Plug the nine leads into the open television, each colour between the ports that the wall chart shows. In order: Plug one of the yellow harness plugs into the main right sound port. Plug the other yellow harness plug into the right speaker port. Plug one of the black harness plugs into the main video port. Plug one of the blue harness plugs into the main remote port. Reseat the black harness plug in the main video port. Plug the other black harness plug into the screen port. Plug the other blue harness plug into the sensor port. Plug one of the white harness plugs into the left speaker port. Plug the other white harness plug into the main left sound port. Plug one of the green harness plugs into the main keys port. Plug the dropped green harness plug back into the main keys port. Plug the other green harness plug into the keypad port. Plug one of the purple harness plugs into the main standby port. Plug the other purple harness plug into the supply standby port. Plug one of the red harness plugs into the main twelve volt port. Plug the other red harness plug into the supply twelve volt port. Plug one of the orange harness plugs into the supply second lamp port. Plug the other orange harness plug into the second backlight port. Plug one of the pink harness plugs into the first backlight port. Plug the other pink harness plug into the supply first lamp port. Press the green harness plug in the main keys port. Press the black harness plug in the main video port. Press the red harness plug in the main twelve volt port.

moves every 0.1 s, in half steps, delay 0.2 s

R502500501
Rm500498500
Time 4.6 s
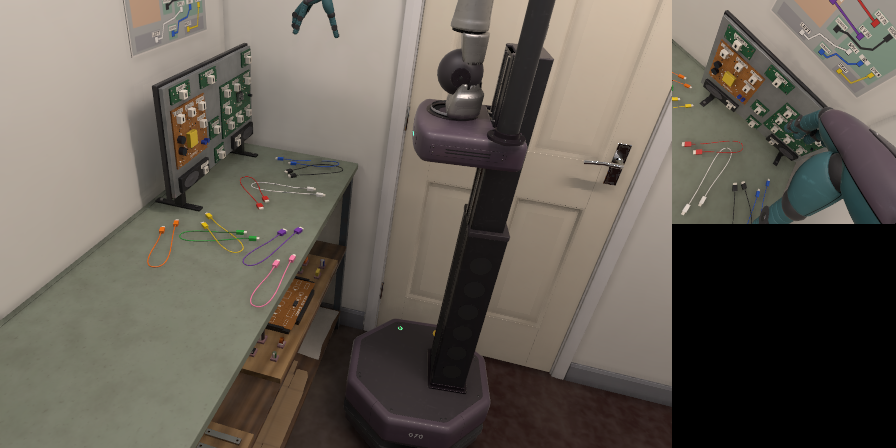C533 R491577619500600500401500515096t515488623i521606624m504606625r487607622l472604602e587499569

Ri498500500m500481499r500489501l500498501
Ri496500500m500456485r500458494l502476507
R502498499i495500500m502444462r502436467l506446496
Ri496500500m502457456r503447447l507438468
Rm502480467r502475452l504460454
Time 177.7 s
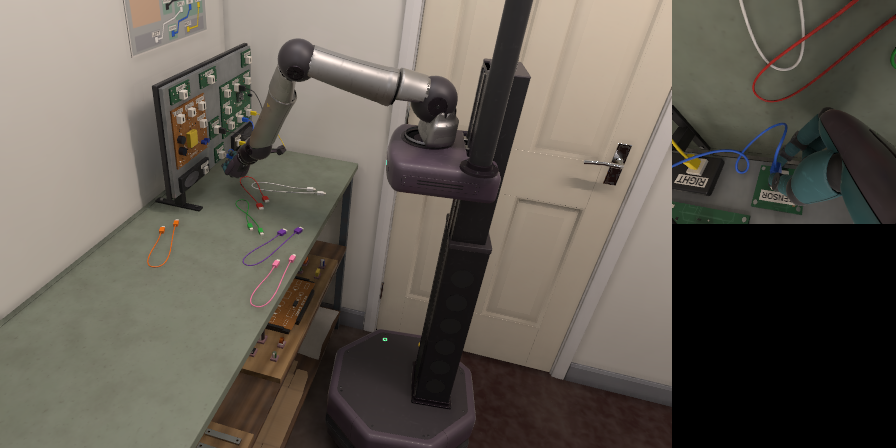C533 R424685630444503583489599489002t515534625i517556626m506545563r490544555l478542550e483581552

R489494505t502520493i503480492
R485496506503498495500t502523492i503477490
R485496506503498495500t502525490i501475488
R485496506t503528489i502473487
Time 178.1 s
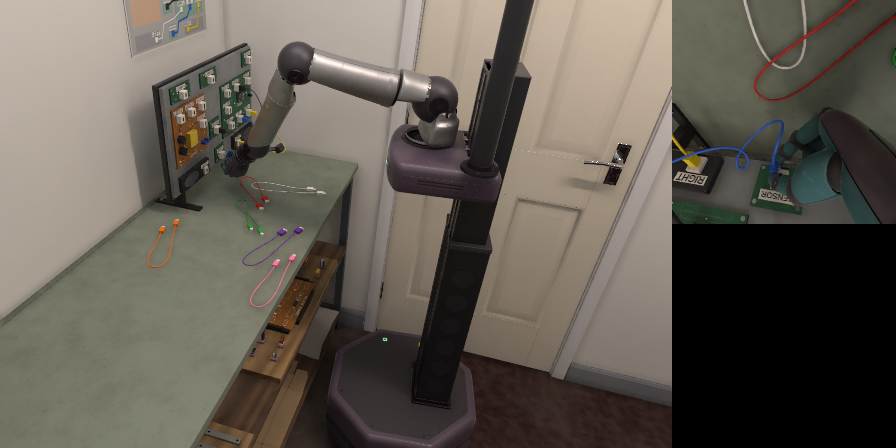C533 R423685630444505583493599490001t515534625i519556626m506545563r490544555l478542550e483583549

Rt503530487i504471485
hold
Ri505472486
hold
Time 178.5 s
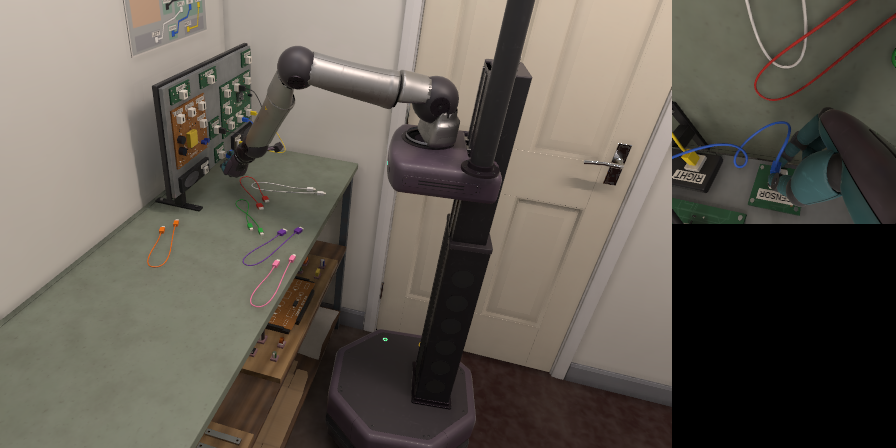C533 R423685630444505582495599490001t515534625i517555626m506545563r490543555l478542550e483584547

hold
R498498507501500504500
R504500505500498506500
R507500504498500509500
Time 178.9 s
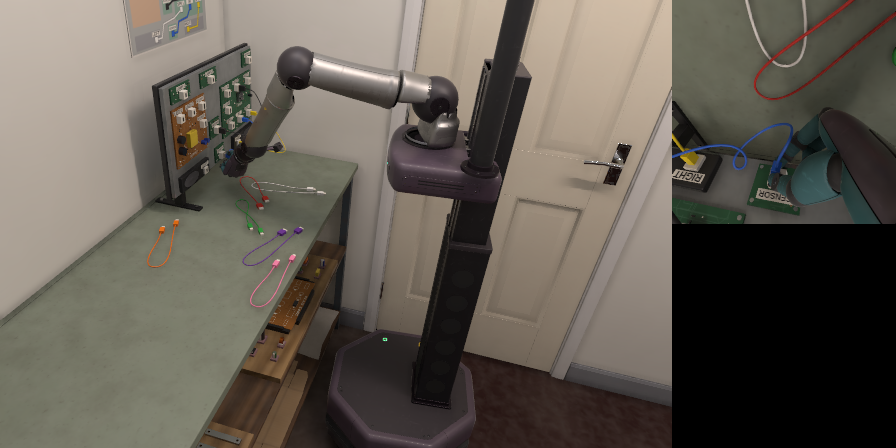C533 R422685630444505582495599490001t515534625i516555626m506545563r490544555l478542550e483584547

R509500502496500507500
R505498503499500502500
R499496502503496495500
R495494504503494491500t503524492i504479491
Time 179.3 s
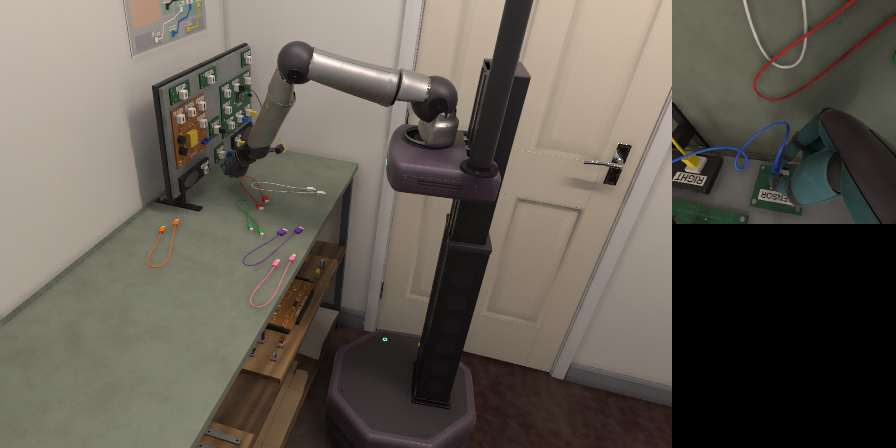C533 R423685630444504582491599489001t514534625i516555626m506545563r490544555l478542550e483582551

R493494504505492488500t503526491i504477490
R492494507507492488500t504528489i505474488
R490496507512494490500t504531487i506471486
R490496507514496492500
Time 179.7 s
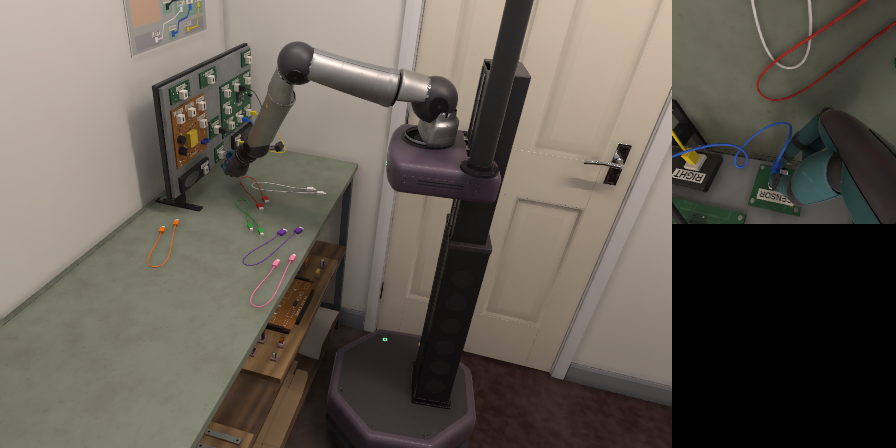C533 R423685630441505581497600491001t514534625i516556626m506545563r490544555l478542550e483583549

R487496506515498494500
R487496506508498498500
R485494506498498501500
R487492506
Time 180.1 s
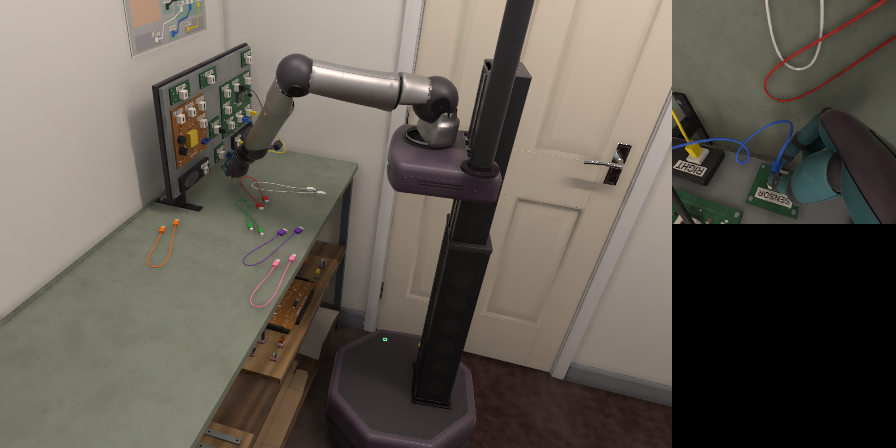C533 R423685630440503580502600498001t515534625i516556626m506545563r490544555l478542550e483589541

hold
R490494507
hold
hold
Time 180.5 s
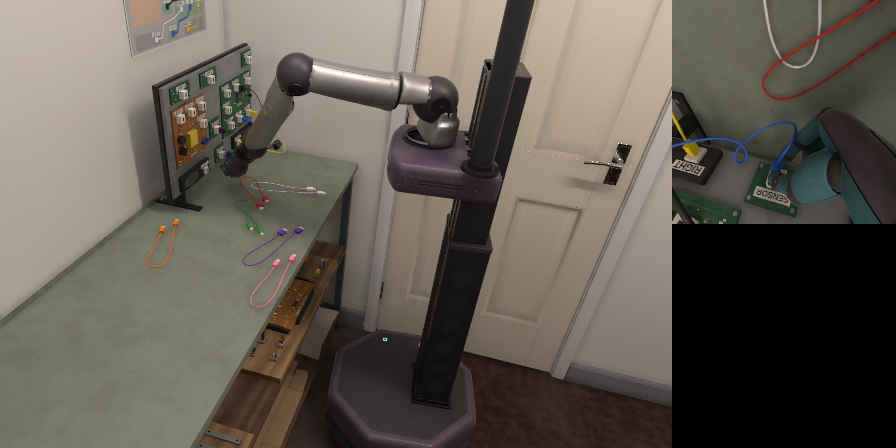C533 R422685630440504580502600496001t516535625i516556626m506545563r490544555l478542550e483587543

hold
R498498507495504510500
R501500504489506518500
R505502503485508521500
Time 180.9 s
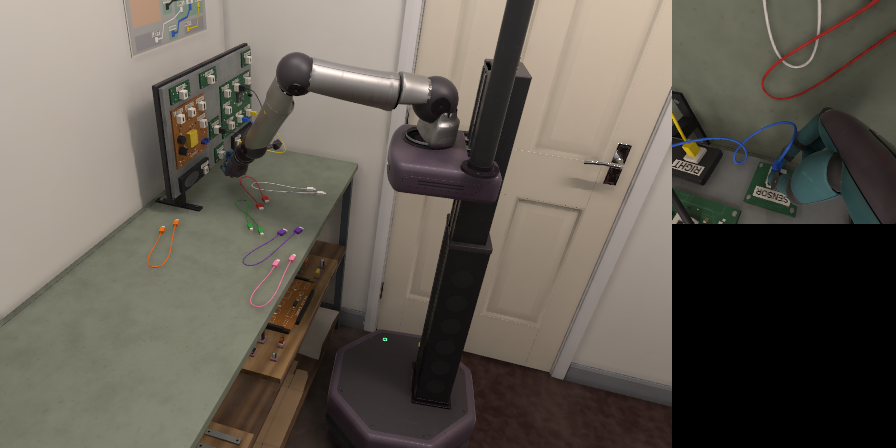C533 R422685630440504580501600495001t516535625i516556626m506545563r490543555l478542550e483587544

R504500501489506518500
R501498502496502507500
R497496503503496497500
R493494506513488488500
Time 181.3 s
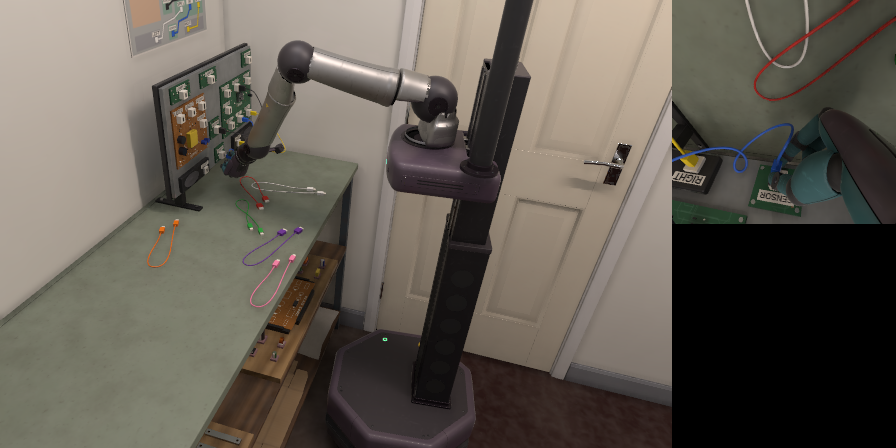C533 R423686630443504582491599489001t515535625i516556626m506545563r490544555l478542550e483582552

R492494507518484484500
R490494507513486488500
R488494508502492493500
R488492508493496498500
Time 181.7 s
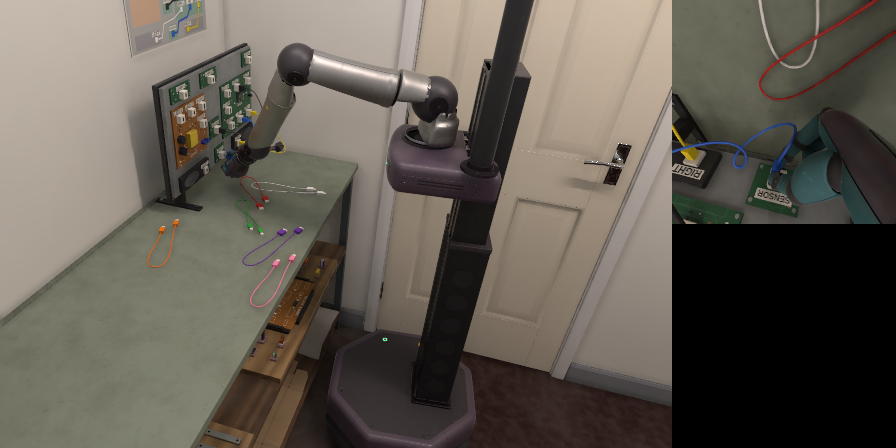C533 R423685630438503578499600496001t516535625i516556626m506545563r490544555l478542550e483584549

R486492508490498501500
R486494508496498499500
R486494508504498499500
R486494508508498498500
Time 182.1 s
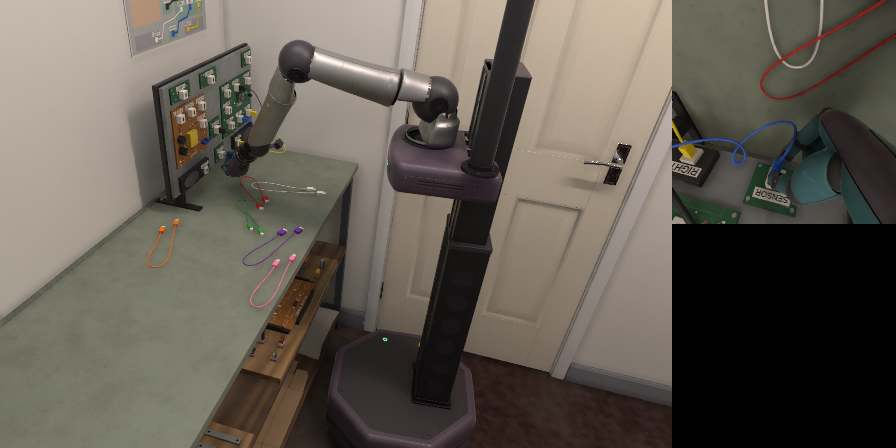C533 R422685630437506578500600492001t516535625i516556626m506545563r490544555l478542550e483581552

hold
hold
hold
hold
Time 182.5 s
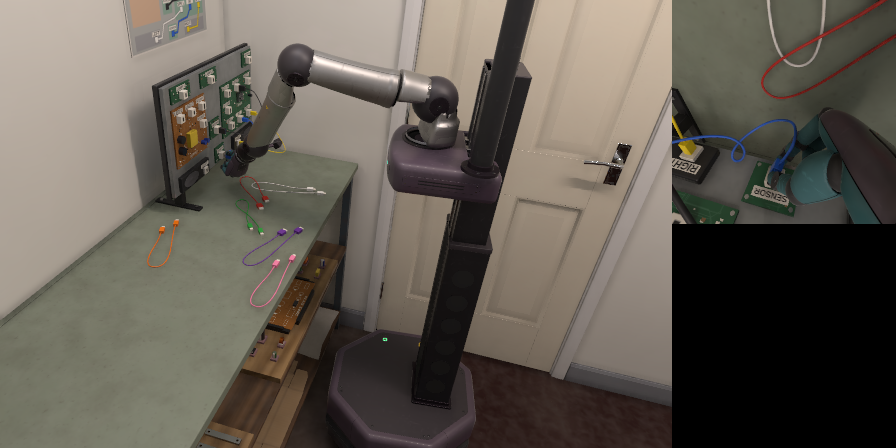C533 R422685630437505577502600495001t517535625i516556626m506545563r490544555l478542550e483584549

R497498505
R502500501
R510500499
R518498499
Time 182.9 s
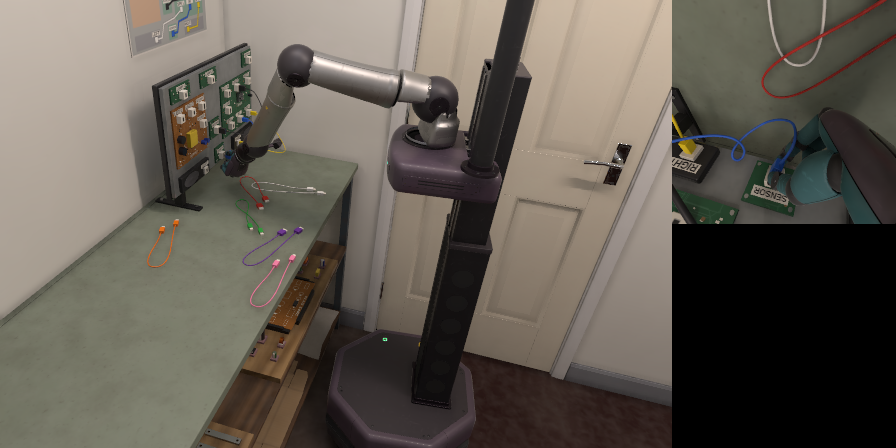C533 R422685630437505577502600495001t516535625i516556626m506545563r490544555l478542550e483583549

R528498496
R535498492t501523491i504477490
R531498493t501516495i503484494
hold
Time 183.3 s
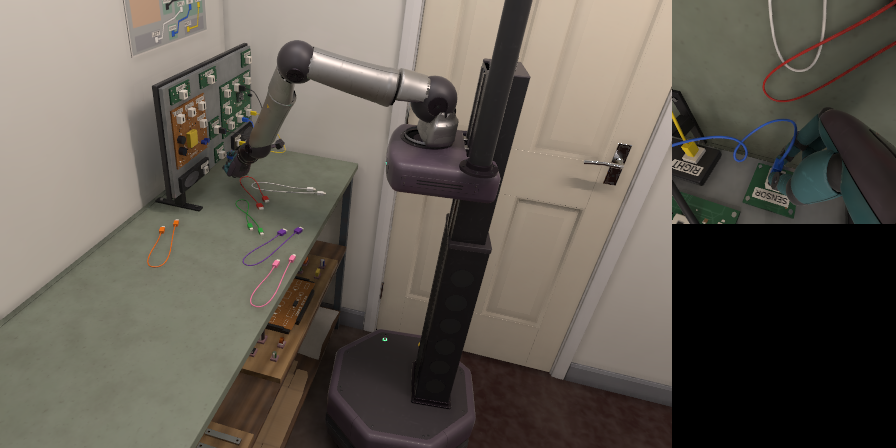C533 R425685630437505577502600495001t515535625i516556626m506545563r490544555l478542550e483581551

hold
hold
R502500501
hold
hold
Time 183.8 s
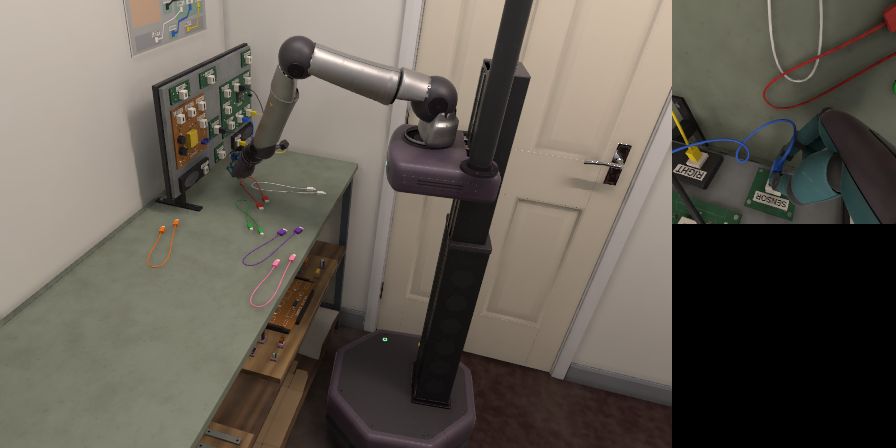C533 R427685629437505577502600495002t515534625i517557627m506545563r490544555l478542550e484579551

R524500497499504504500
R548498492501510510500
R566496482502520520500e502494487
R571492473502528529500e502498466
R569490467501532533500t502518494i502482493
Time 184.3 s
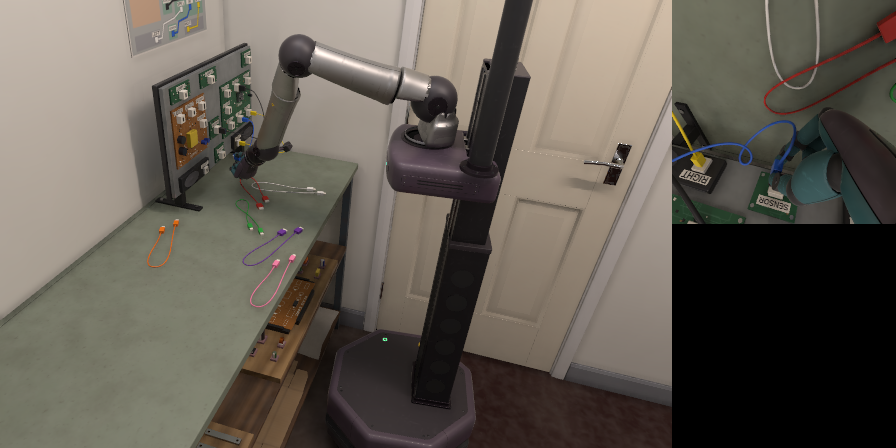C533 R432685628440502580497600496002t515534625i517557627m506545563r490544555l478542550e484578551

R567490465502534535500t502516495i502484494
R562490471503536537500t502519494i503481493
R561492473503536537500t502516495i503484494
R558492477503538537500
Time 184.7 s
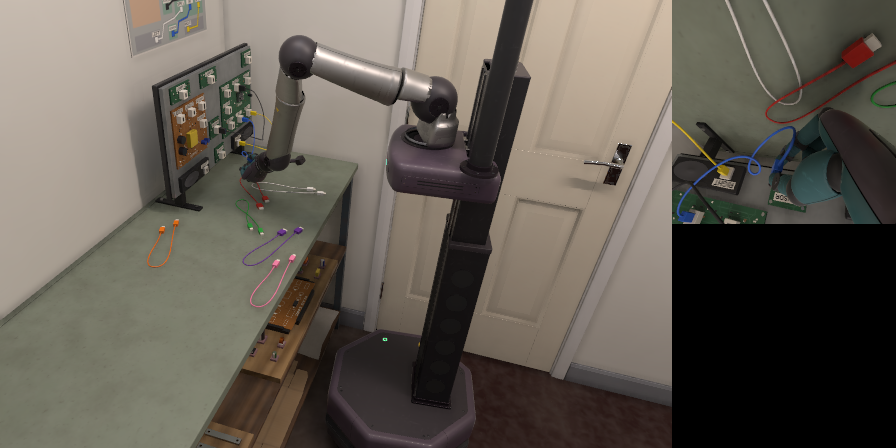C533 R444683623456491590478597499002t514534625i516557626m506545563r490544555l478542550e484578545

R556494479503538537500t502519494i503481493
R554494484503538537500t502516495i503484494
R552496486502536535500i503484494
R550496491504536534500
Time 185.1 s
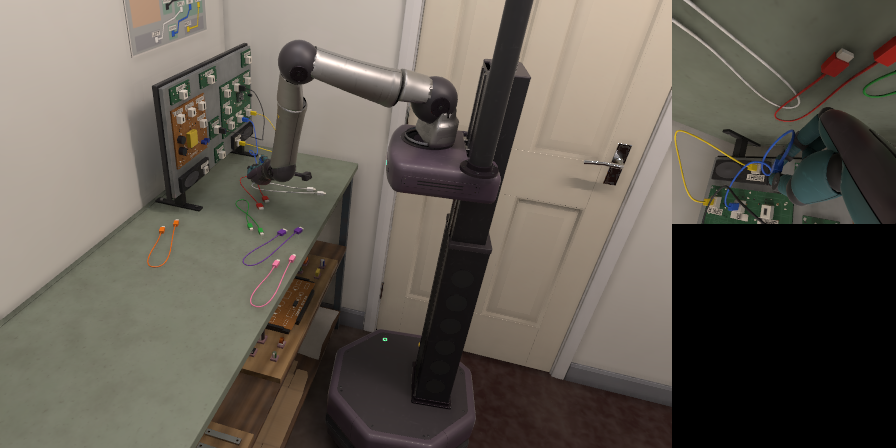C533 R453682619479483596459591507001t514535625i516557627m506545563r490544555l478542550e484580541

R548498494502536535500
R547498496503536537500
R546498501503536537500
R545500503503536537500
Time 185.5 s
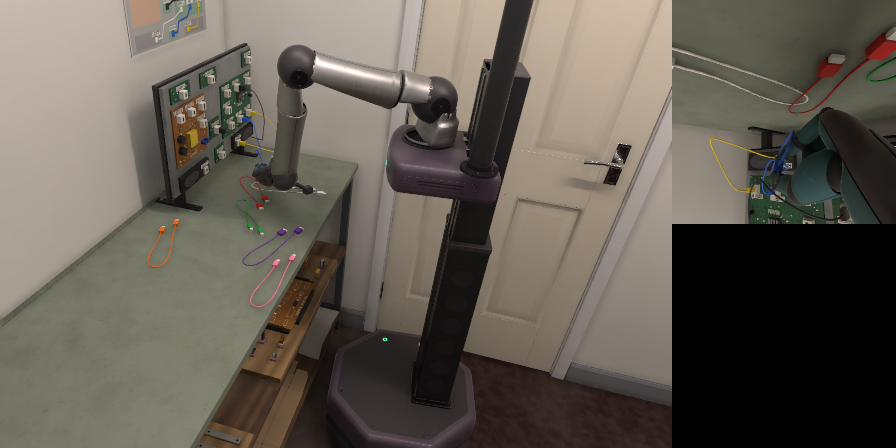C533 R462681618502480598444581518001t514535625i516557627m506545563r490544555l478542550e484582540

R542500508503538537500
R541502513503538537500
R540502515502538535500
R539504518502536535500
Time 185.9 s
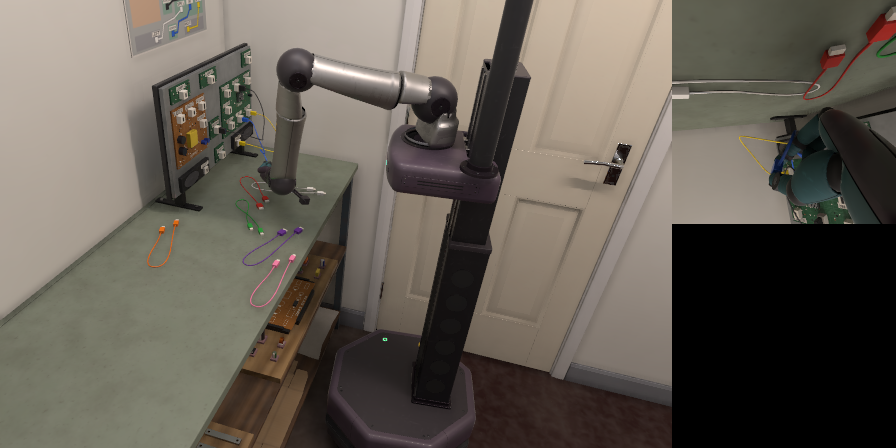C533 R469681619526481595434568532001t514535625i516557627m506545563r490544555l478542550e483584541

R539504520502536535500
R539504526503536537500
R538506528503536537500
R537506533503536537500
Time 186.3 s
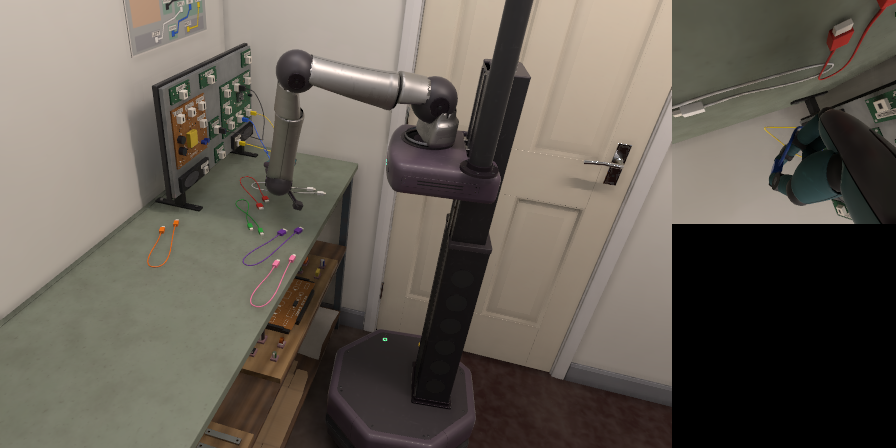C533 R476682621548487587430554546001t514535625i516557627m506545563r490544555l478542550e483586545

R536508535503536537500
R534508538502536535500e498504549
R533510540502536535500e499502552
R532510545502536535500
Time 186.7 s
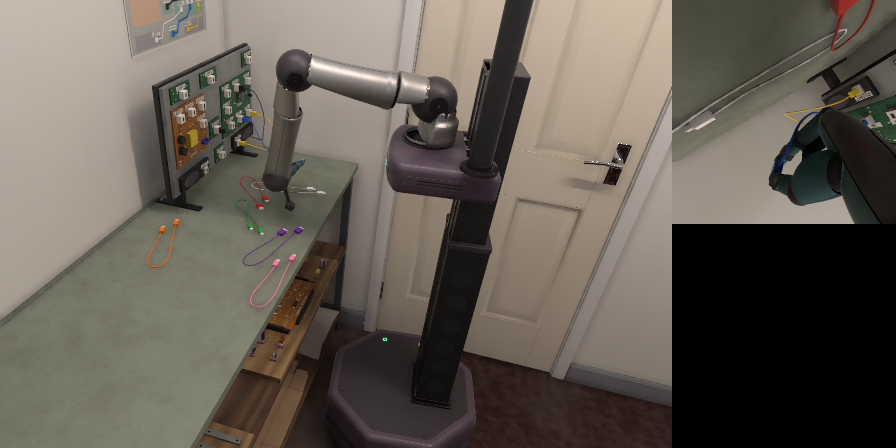C533 R483684626566498575431539561001t514535625i516557627m506545563r490544555l478542550e482587551

R533510549503536537500
R532512551503536537500
R532514553503536537500
R529516556503536537500
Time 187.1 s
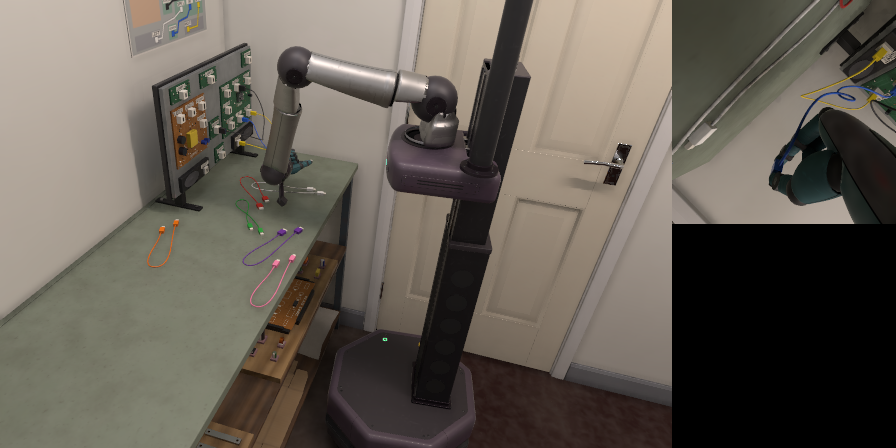C533 R488686633579511560439525575001t514535625i516557627m506545563r490544555l478542550e483587560

R530516560503536537500
R530518564503536537500
R530518566502536535500
R529520569502536535500e519504578
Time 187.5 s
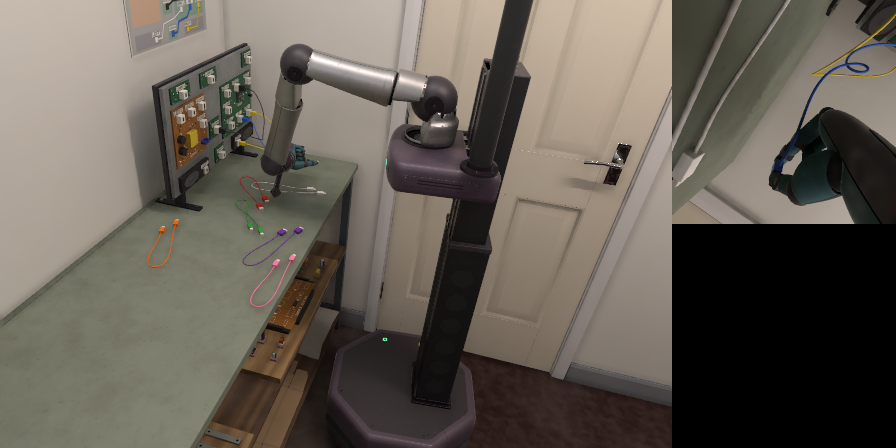C533 R493690641586527544452512587001t514534625i516557627m506545563r490544555l478542550e484587569

R529520571501536537500
R531522574503536537500
R530524579503536537500
R528528581503536537500
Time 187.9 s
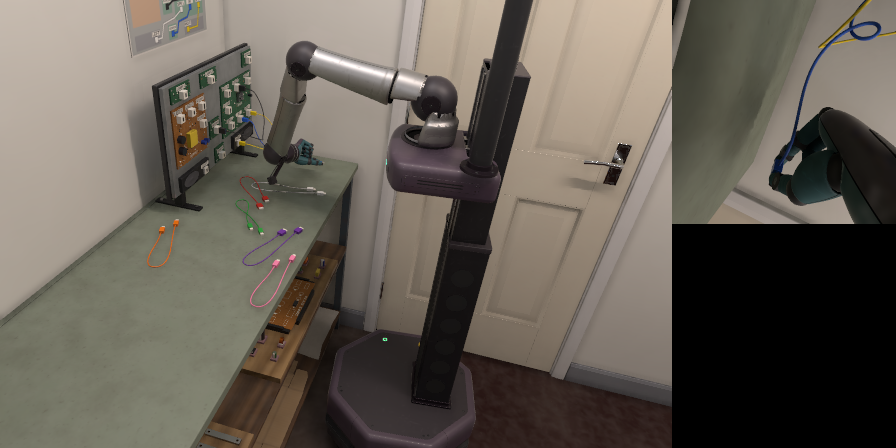C533 R498694652586544527469503595001t514534625i516557627m506545563r490544555l478542550e487588581

R529528583502534535500
R532530574502528529500
R537528560502520522500
R530528537
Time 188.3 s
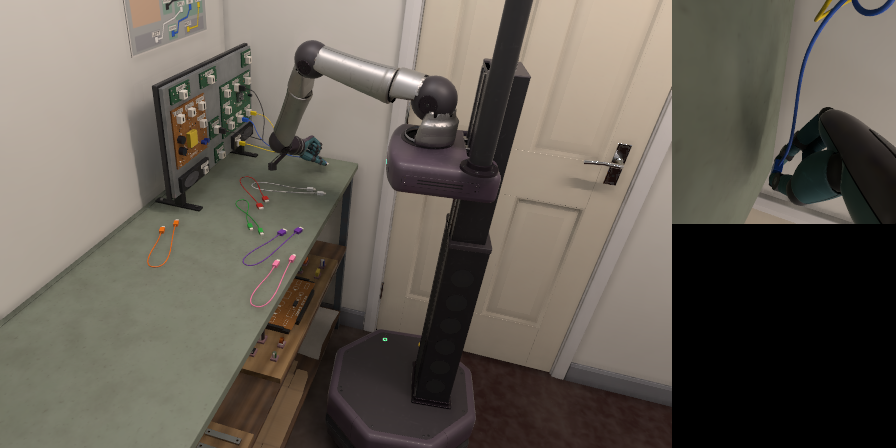C533 R502699665579560511488498599001t514534625i516557627m506545563r490544555l478542550e492591594

R518524520t502512497i502488496
R506520507t500504499i500496499
Rt500499500i500501500
Rt500497500i499503500
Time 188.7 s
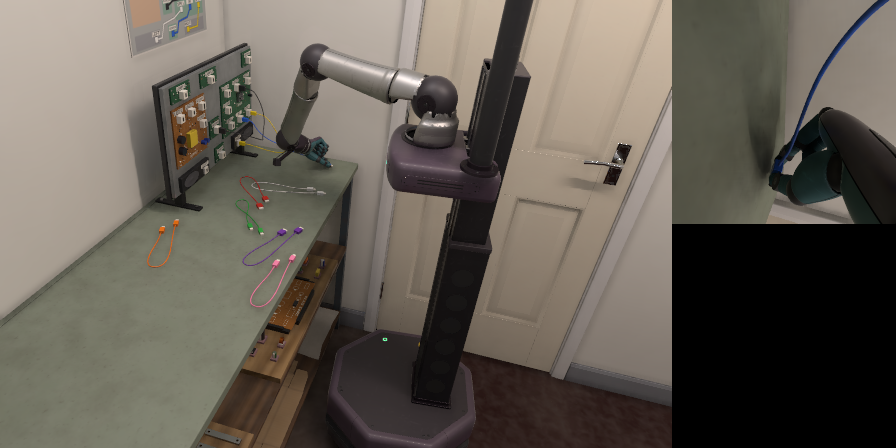C533 R505704669576564508493496600002t514534625i517557627m506545563r490544555l478542550e494594598

Rt501495500i500505500
Rt501488499i499515499m500498503r500498504l501498504
R501496498t501488498i499515498m500499504l500499503
R501486498t502489498i499514497m500499507r500498507l501498506e506484507
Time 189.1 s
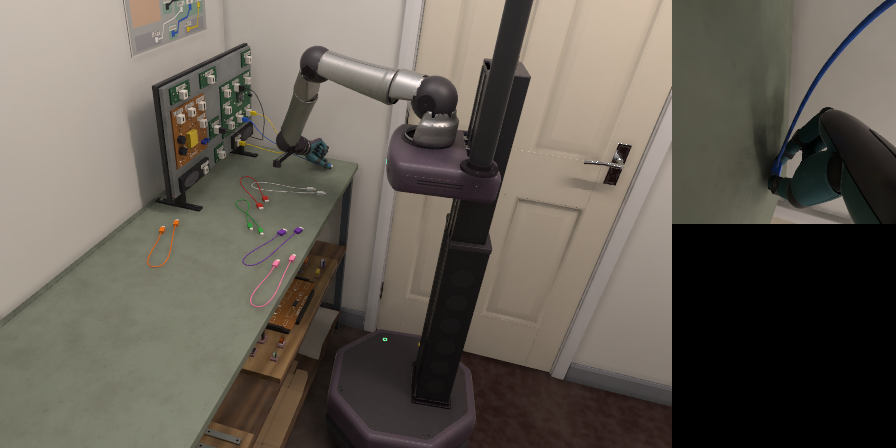C533 R505705669576564508493496600010t514529625i516562626m506545563r490543556l478542551e494595598

R501472498499500502500i500502500m500500506r500499503l500499502e506470505
R500462500499500511500t501502500i500497501m500500506l501498503
R499458498497500520500t500505501m500500505r500500502l501499503
R498454499497500526500m500500502r500500503
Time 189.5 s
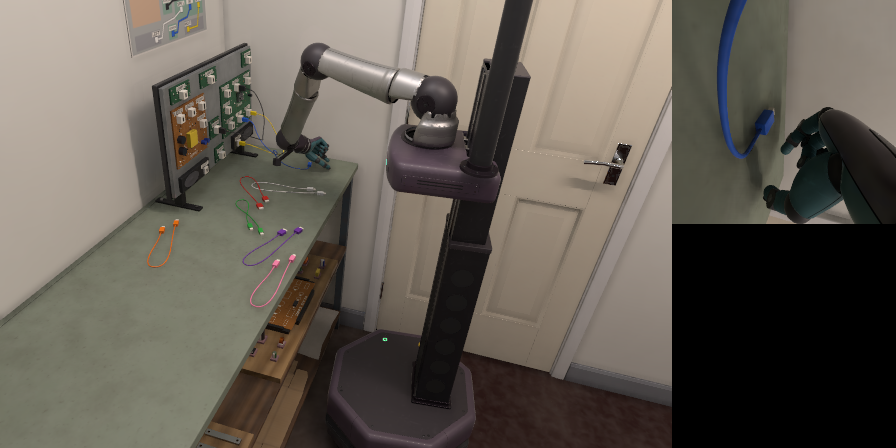C533 R505702669575565508493497600024t516519623i515572625m506544571r490541562l478539556e495591598

R497456497498500528500t499504501i500498500m500500502r500500502
R498468499498500521500r500500502l500500501
hold
hold
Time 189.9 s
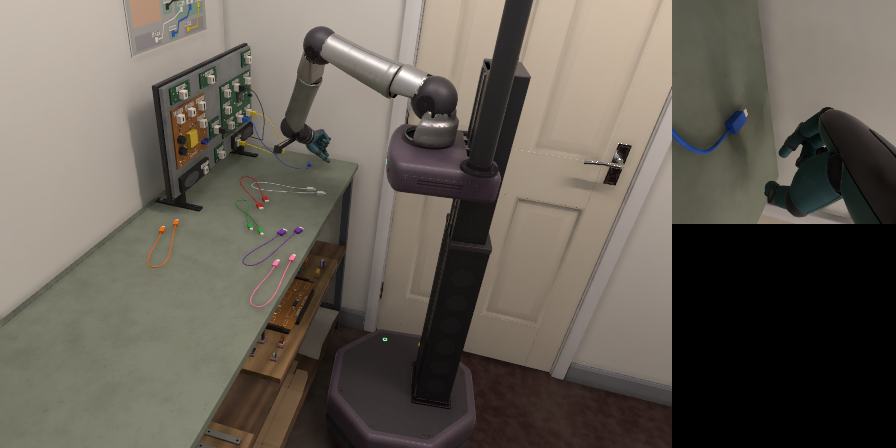C533 R504695669565575507493497600017t515524625i515569626m507544574r490541564l479539559e496580597

Rr500499501
Rl500501501
hold
R505486494496498499500t500504499i500497499
R509464489489496499500t501509498i501491498m500500498r500501498l500500498
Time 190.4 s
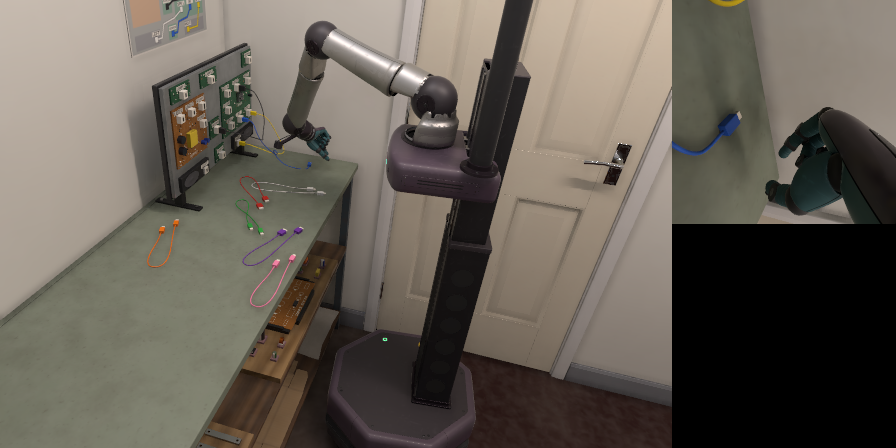C533 R504695669564577507493497600016t515525625i515569626m507544574r490540566l479539560e497578597

R515438481479490500500t500504499i500497499m499500500r500501500l500500499
R524418474468486499500t501508498i501493498m500500498r500500498l500500498
R530408466461480501500t500496501i499504501m500500501r500500501l500500501e582376522
R531406464457476502500
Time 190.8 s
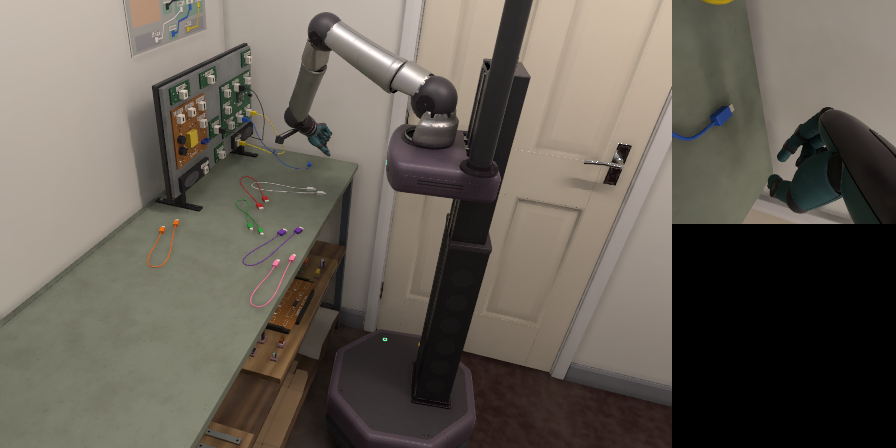C533 R505687667564577503489506599007t515531623i516563624m506543573r490541565l478539559e501568598

R528406462456474505500
R525410463456472507500
R520416463459470508500
R519422465462468511500
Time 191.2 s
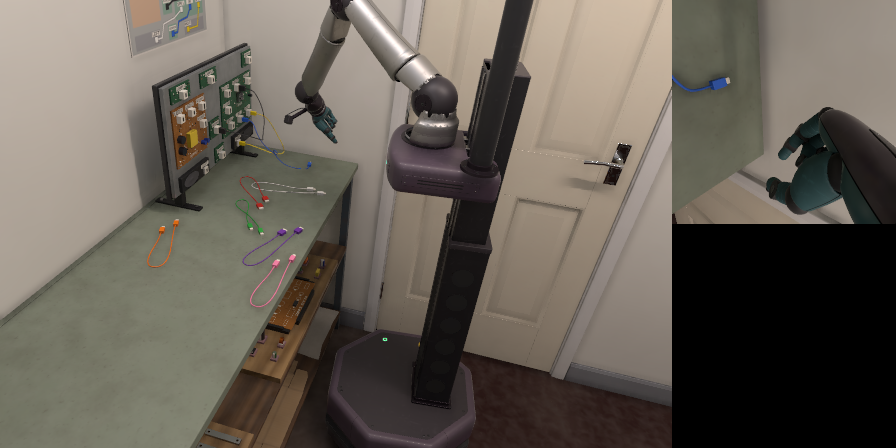C533 R510672660563577493475529592013t515527624i515567625m506544574r490541566l478539559e517549601

R515426466464466513500
R511432467467464516500
R506438471470462519500
R500446473473462523500
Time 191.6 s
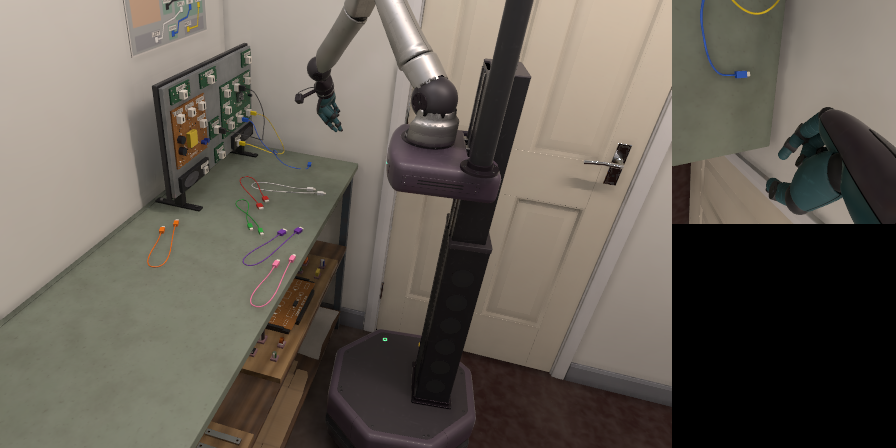C533 R512661655559580489456544578013t515527624i515567625m506544574r490541566l478539559e534536602

R497454476478462523500
R492460479483460526500
R489470484487460527500
R486478489494458529500
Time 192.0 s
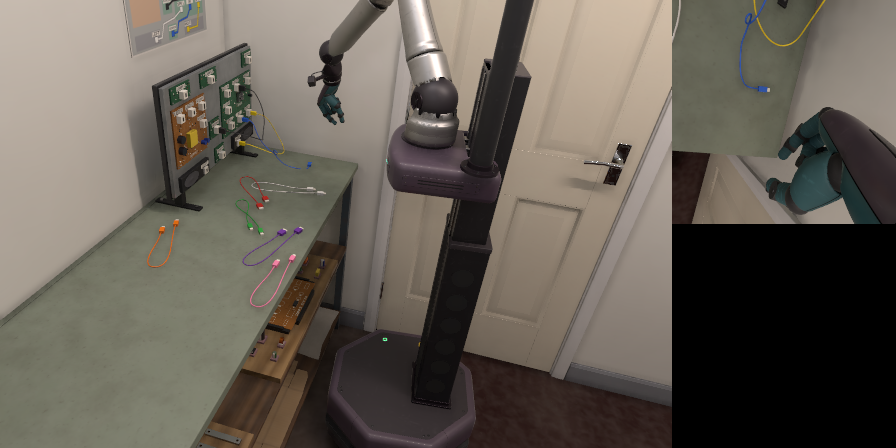C533 R511653651552585490435546560013t515527624i515567625m506544574r490541566l478539559e549531602

R483492493498460530500
R479502498505460530500
R474514504511462530500
R471526509515462529500
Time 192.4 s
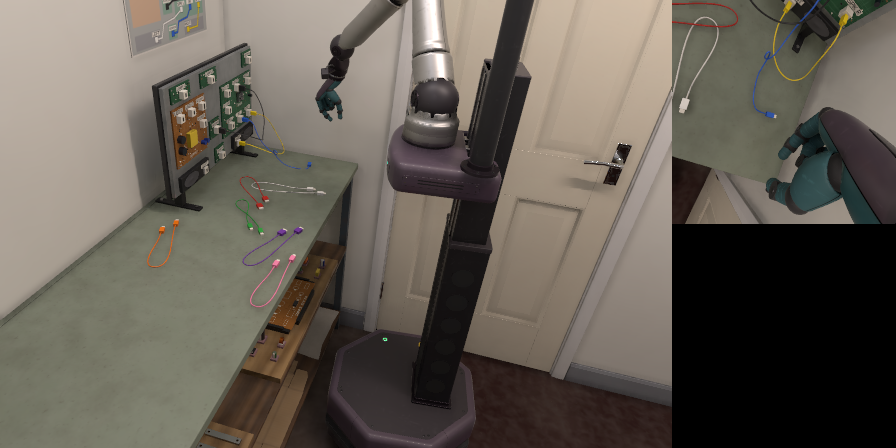C533 R508651650539592499417536542013t515527624i515567625m506544574r490541566l478539559e561530604

R469538515521464529500
R466550520527466527500
R466564525532470524500
R464578525535474521500
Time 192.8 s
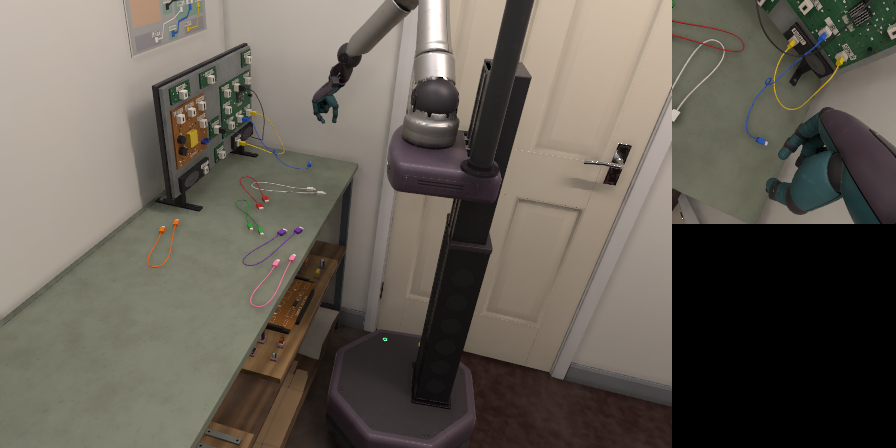C533 R502656653522596515405518526013t515527624i515567625m506544574r490541566l478539559e565534610

R463590530541476517500
R462600534544480514500
R465610542547482511500
R468618545550486506500
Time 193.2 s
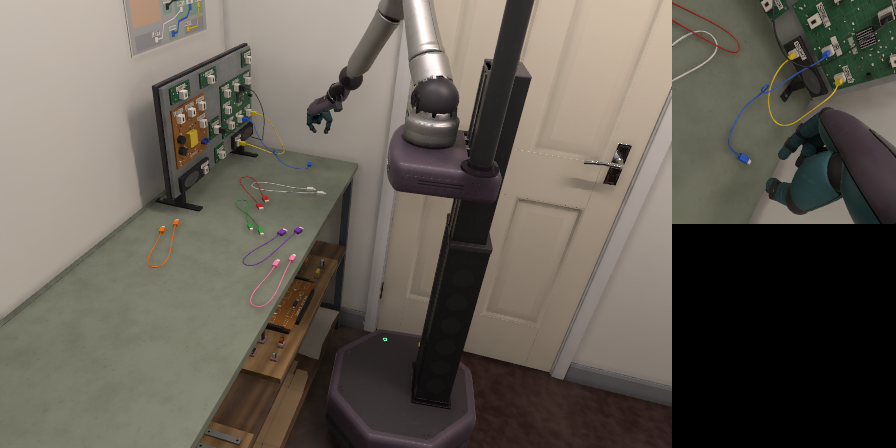C533 R495670659509593537401504515013t515527624i515567625m506544574r490541566l478539559e546541613

R473618543547490503500
R477608534540494501500
R484580524529496500500
R491546511
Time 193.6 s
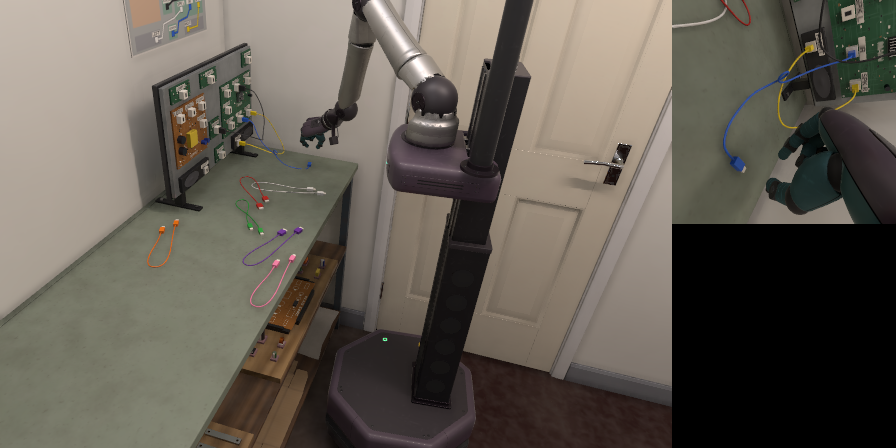C533 R490689667503581558400498508013t515527624i515567625m506544574r490541566l478539559e524560616

R497520505
hold
hold
hold
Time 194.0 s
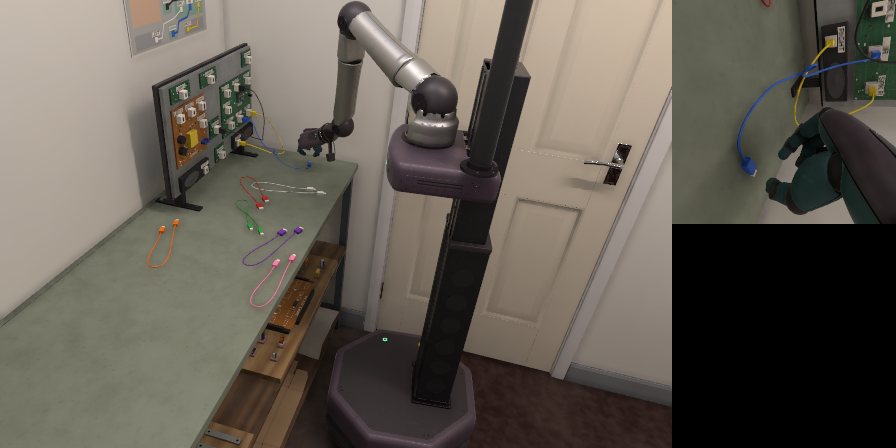C533 R488695668503577564400498507013t515527624i515567625m506544574r490541566l478539559e518568616

hold
hold
R501498498
R501496498
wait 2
R501498498
hold
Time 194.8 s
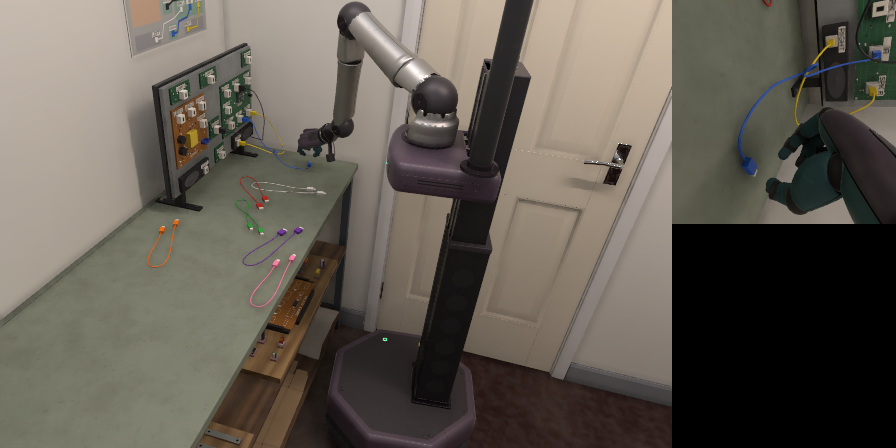C533 R488695668503577564400498507013t515527624i515567625m506544574r490541566l478539559e518568616

hold
R501514496513502500500
R503530495523502501500
R502544493532502501500
R502546493534502502500
R503542495527502500500
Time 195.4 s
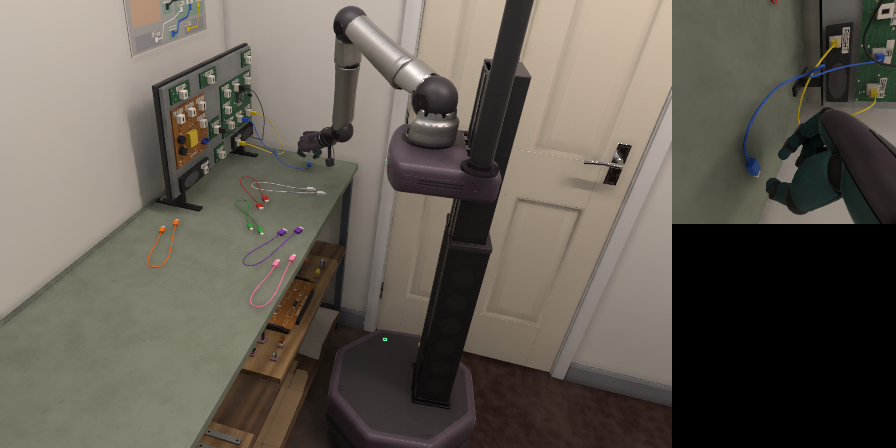C533 R488698668503571571400497508013t515527624i515567625m506544574r490541566l478539559e513574615

R505538494t500505500i500496500
R503526497
Rt500505500i500496500
Rt500504500i500496500
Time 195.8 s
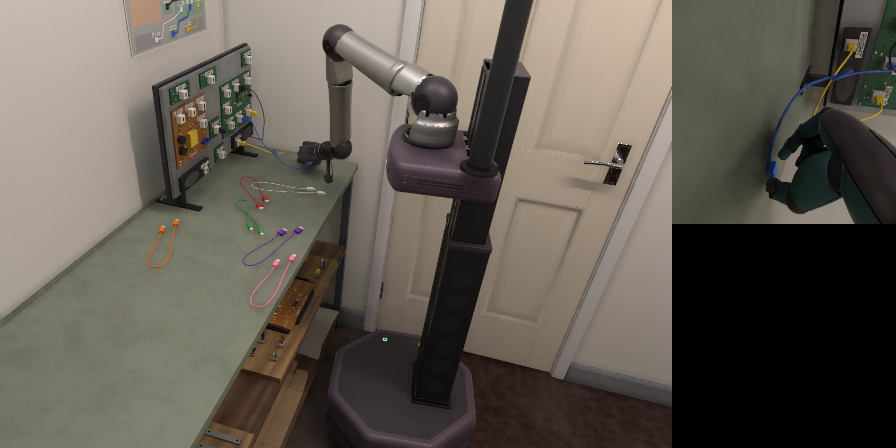C533 R489704668504562578400496508009t515530624i515564625m506544574r490541566l478539559e508584614

Rt501504500i500496500
Rt501505500i500496500
Rt502505500i501495500
Rt502506500i501495500
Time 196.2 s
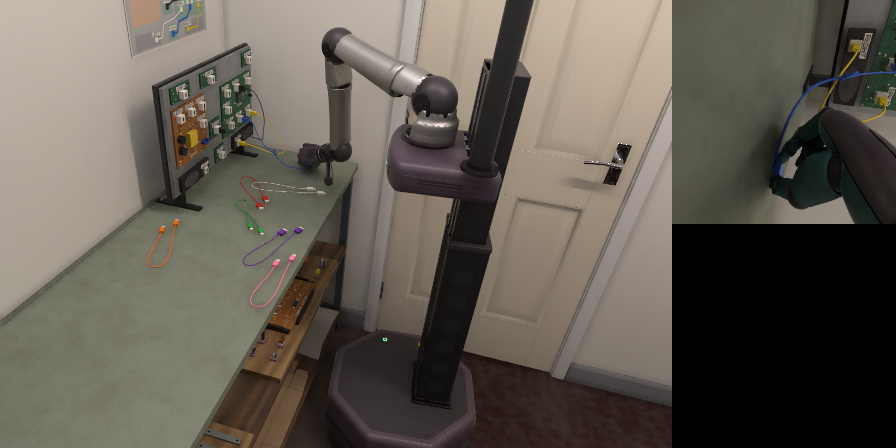C533 R488705668504562579400496508004t513533625i515561625m506544574r490541566l478539559e508585614

R502500499t502503499i501497499
R502494499t502508497i501493497m500500498r500500499l501500499
R502486499t502512495i502489495m500500497r500500497l501500497e510484505
R502470499t502511496i502490496e508470500
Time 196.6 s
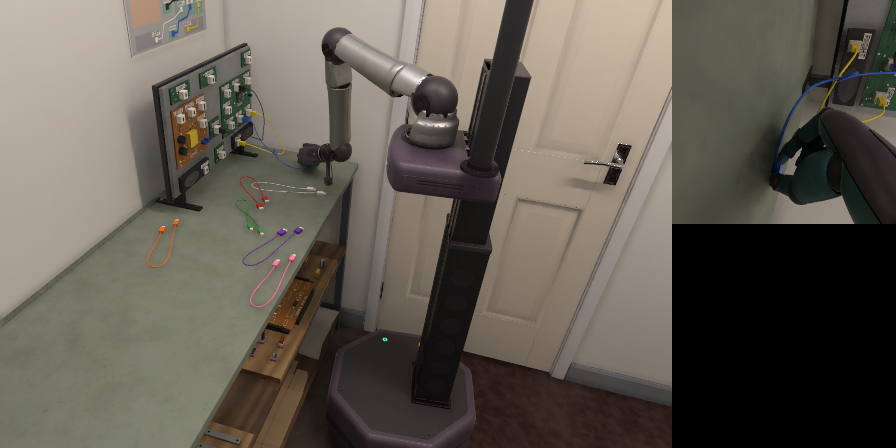C533 R488705668504562579400496508001t514535625i516559626m506544574r490541566l478539559e508585614

R502460499t501506498i501494498m500500497r500500497
R502464499t501505499i500496499m500500497r500500497l500500498
Rm500500497l500500498
Rm500500497r500500497l500501498
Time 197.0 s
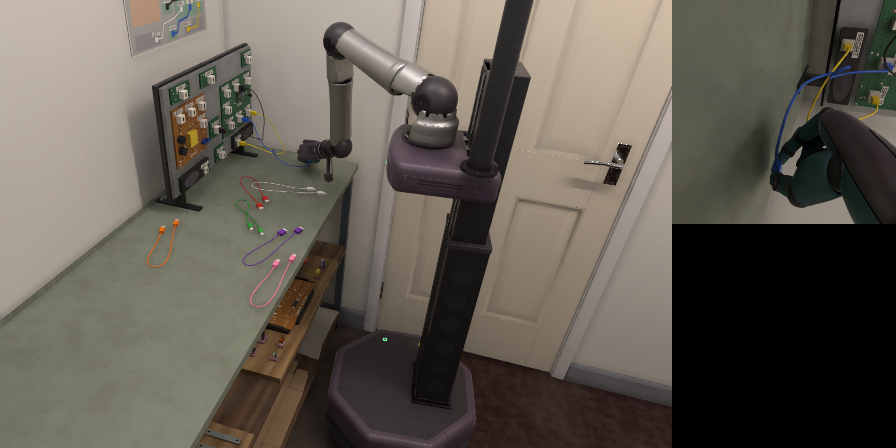C533 R488700668504562579400496508001t514535624i516559625m507544570r490540562l479539556e509580613

Ri501495499m500500497r499501498
hold
hold
R494482481503498497500t501509497i501491497l500500499
